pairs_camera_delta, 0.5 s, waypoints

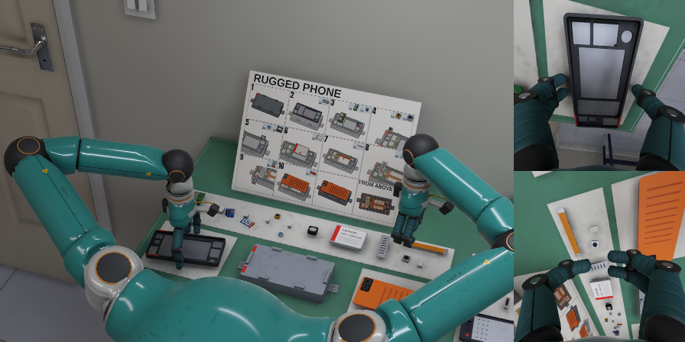R 333 141 1757, 2 77 64, -51 56 -65, 21, tips 0 -20 130, 12 18 131, -12 18 131. L -162 168 1837, 2 76 65, -19 64 -74, 95, tips 0 57 145, 12 -55 147, -12 -55 147. Base. Camera 1331, -2 -77 -64

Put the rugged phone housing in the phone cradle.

R: rotation rx=+0.0 ry=+0.3 rz=+0.4 grip=+1 thumb thumb_x=+0 thumb_y=+0 thumb_z=+0 index index_x=+0 index_y=+0 index_z=+0 middle middle_x=+0 middle_y=+0 middle_z=+0 | L: position x=+0 y=+0 z=+0 rotation rx=+0.1 ry=-0.1 rz=+0.0 grip=-18 thumb thumb_x=+0 thumb_y=-10 thumb_z=+0 index index_x=+0 index_y=+7 index_z=+0 middle middle_x=+0 middle_y=+7 middle_z=+0 | base forward=+0 left=+0 turn_left=+0.0
